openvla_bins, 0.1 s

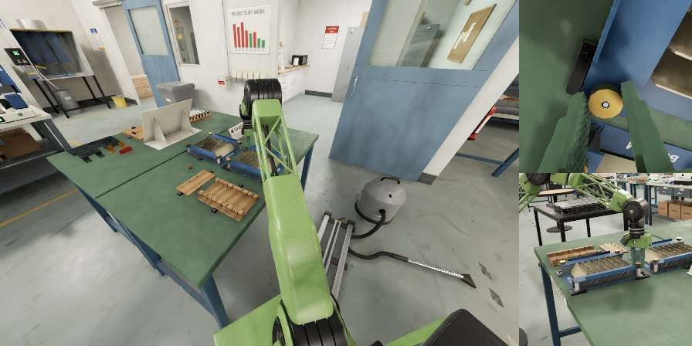R -75 -188 1210, 0 80 60, 8 60 -80, 29. Base. Camera 628, 0 -80 -60

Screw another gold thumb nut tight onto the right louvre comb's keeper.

128 128 128 128 128 128 91 128 128 128
